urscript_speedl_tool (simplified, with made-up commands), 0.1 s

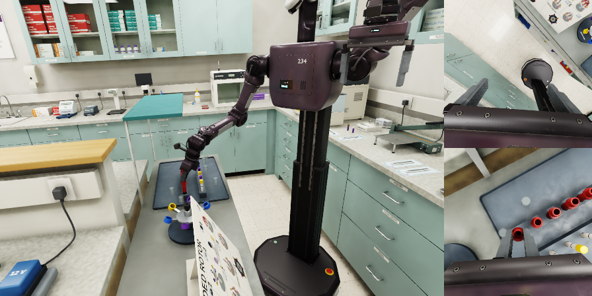R -217 562 1058, -41 91 10, 25 0 97, 19. L 353 75 601, 0 100 0, -72 0 70, 110. Base. Camera 684, -2 36 93, 100 5 0

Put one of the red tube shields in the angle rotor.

right: speedl(in_tool([0.031, -0.082, -0.158, 0.37, -0.02, -0.14]), a=5)
right: rq_move(231)
left: speedl(in_tool([0.000, 0.000, 0.000, 0.00, 0.00, 0.00]), a=5)
left: rq_move(0)
set_base([0.000, 0.000, 0.00])
